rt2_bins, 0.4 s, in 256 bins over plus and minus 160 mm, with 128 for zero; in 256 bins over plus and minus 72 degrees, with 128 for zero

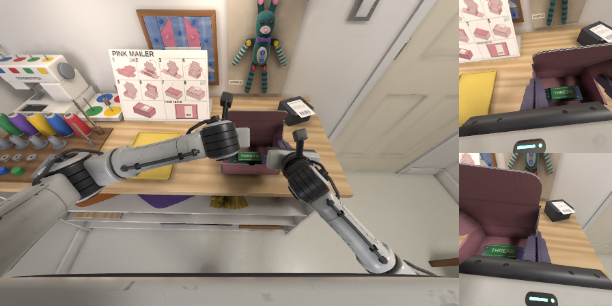R 530 -173 120, 87 -5 -48, -7 -100 -2, 2. L 530 16 147, 71 0 -71, 2 -100 2, 2. Base. Head 0 52. Camera 145 0 551, 61 0 -79, 0 -100 0

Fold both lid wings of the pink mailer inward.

0 120 128 110 128 99 127 255 113 128 107 127 99 129 255 128 128 128 128 128
